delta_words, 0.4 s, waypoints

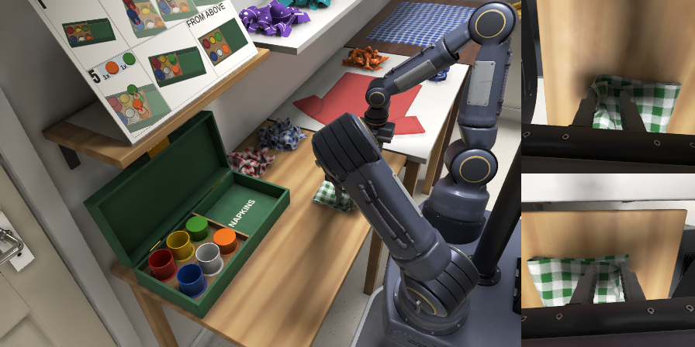R 295 780 1005, 1 100 0, 89 0 -45, 30. L 179 780 803, 0 100 0, -87 0 49, 29. Base. Camera 802, -5 64 77, 100 8 0

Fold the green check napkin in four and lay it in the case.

R right 1 up 6 tipaway 0 open 4 L right 3 up 5 near 1 tipaway 0 open 6 B500500500
